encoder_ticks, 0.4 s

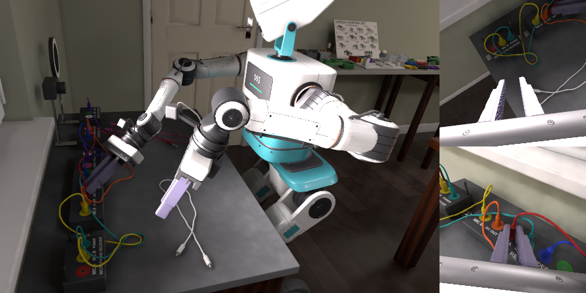R joints 88 -5 -113 57 -137 30 73, 701 146 785, 73 42 -54, 50 -87 0, 13. L joints 128 72 -117 86 -74 75 -13, 532 441 926, 39 -18 -90, -42 -91 0, 30. Torso joints 216. Base. Camera 635 982 1370, -32 -82 -47, -95 31 9
3050,1993,760,2695,486,2385,2874,13,3502,2871,716,3029,1205,2905,1901,30,216,0,0,2048

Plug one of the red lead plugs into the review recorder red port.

3064,1987,758,2691,568,2400,2817,0,3503,2870,716,3028,1205,2908,1900,30,214,0,0,2048
